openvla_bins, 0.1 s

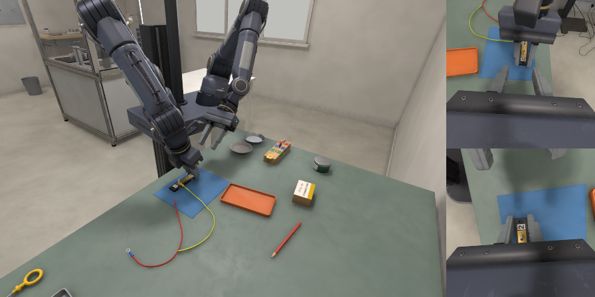R -101 80 779, 20 67 71, 78 33 -53, 24. L -51 -16 782, -46 86 -20, -80 -31 51, 42. Camera 489, 2 -86 -51

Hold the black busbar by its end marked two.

128 128 128 128 128 128 97 128 128 128 128 128 128 97
